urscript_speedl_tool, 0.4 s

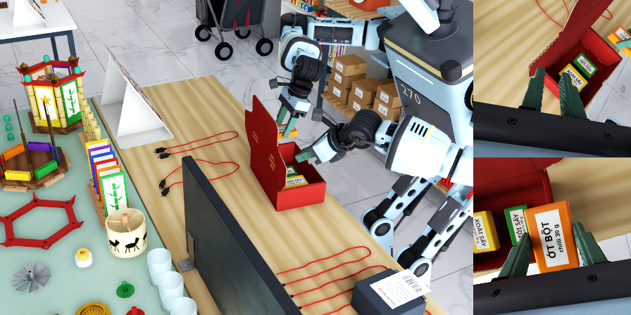R 154 853 1423, -33 94 -11, -32 0 95, 54. L 183 759 1135, -55 67 49, 61 -7 79, 20. Base. Camera 987, 1 56 83, 100 -1 0

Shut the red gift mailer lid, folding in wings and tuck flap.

speedl(in_tool([0.017, -0.163, 0.079, -0.04, -0.01, 0.08]), a=5) # right
rq_move(154) # right
speedl(in_tool([0.000, 0.000, 0.000, 0.00, 0.00, 0.00]), a=5) # left
rq_move(208) # left
set_base([0.000, 0.000, 0.000])
